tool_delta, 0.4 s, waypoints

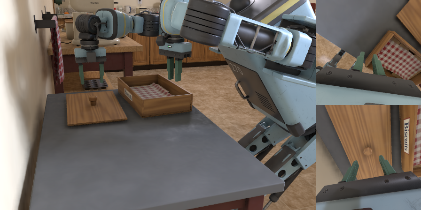R -250 300 1149, 0 100 -1, 96 0 29, 61. L 58 260 1045, 0 100 0, -67 0 74, 24. Base. Camera 416, 0 33 94, 100 0 0

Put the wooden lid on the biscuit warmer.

R501500500500500500502 L521484490500500533500 B500500500
